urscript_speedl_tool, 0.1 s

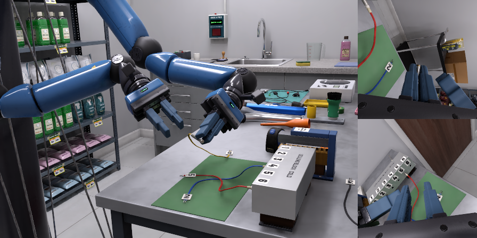R -24 221 784, 56 51 -65, -83 39 -41, 26. L 48 250 795, -51 40 -76, -58 -81 -4, 7. Base. Camera 382, -1 25 97, 100 4 0

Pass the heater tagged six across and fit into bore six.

speedl(in_tool([-0.034, -0.034, -0.056, -0.08, 0.16, 0.37]), a=5) # right
rq_move(185) # right
speedl(in_tool([0.063, 0.041, 0.112, -0.21, 0.13, -0.61]), a=5) # left
rq_move(255) # left
set_base([0.000, 0.000, 0.00])
